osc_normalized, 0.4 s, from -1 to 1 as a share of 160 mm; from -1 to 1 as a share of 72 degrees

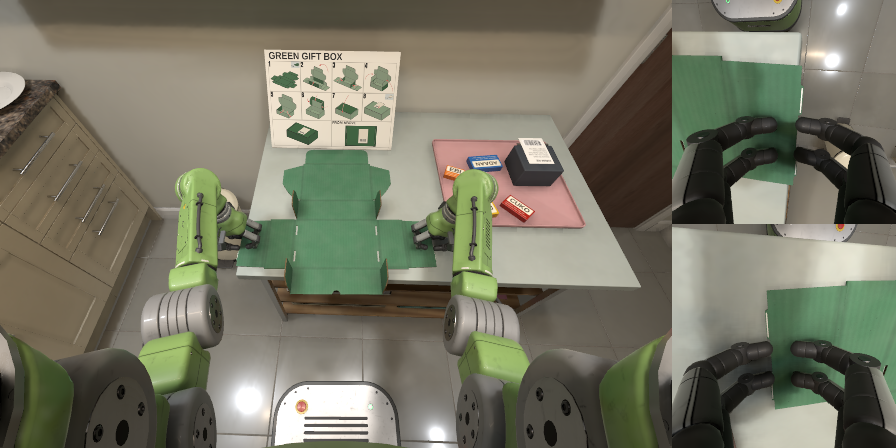R 528 -261 2, 0 17 -99, 0 99 17, 17, tips 18 -18 131, 18 15 131, -18 15 130, -18 -18 132. L 530 260 1, 1 -17 -99, 0 99 -17, 17, tips 18 19 132, 18 -15 130, -18 -14 130, -18 19 132. Base. Head 0 57. Camera 102 0 771, 54 0 -84, 0 -100 0

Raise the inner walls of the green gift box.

[0.003, 0.008, 0.053, 0.000, 0.000, 0.000, 0.97, 0.000, 0.019, -0.003, 0.000, 0.000, 0.000, 0.000, 0.000, 0.000, 0.000, 0.023, -0.006, 0.004, -0.010, 0.050, 0.000, 0.000, 0.000, 0.96, 0.000, -0.026, -0.009, 0.000, 0.000, 0.000, 0.000, 0.000, 0.000, 0.000, -0.028, -0.011, 0.000, 0.000, 0.000, 0.000, 0.000]
